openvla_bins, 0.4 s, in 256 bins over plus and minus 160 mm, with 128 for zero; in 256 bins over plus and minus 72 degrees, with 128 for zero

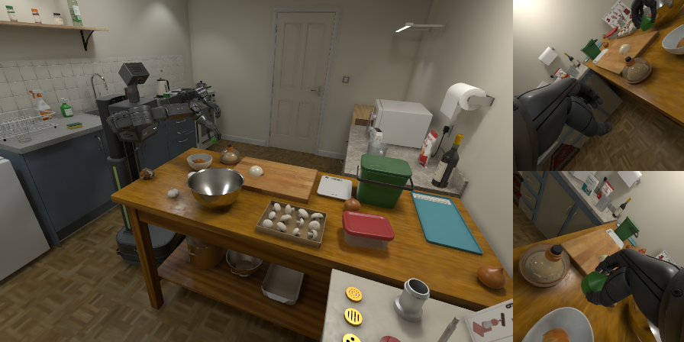R -252 -192 1468, 6 90 44, 99 2 -16, 38, tips 13 19 104, 18 72 107, 4 68 106, -11 68 102, -23 69 92. L -304 -387 1777, 14 93 34, -82 -9 56, 36, tips 13 -15 105, 18 -63 105, 4 -63 105, -11 -64 102, -23 -66 92. Base. Camera 693, 3 -89 -46

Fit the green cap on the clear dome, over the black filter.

169 122 180 128 128 129 75 128 128 128 128 128 128 128 128 128 128 128 128 128 128 128 128 128 128 128 128 128 114 128 128 128 128 128 128 128 128 128 128 128 128 128 128 128 128 128 128
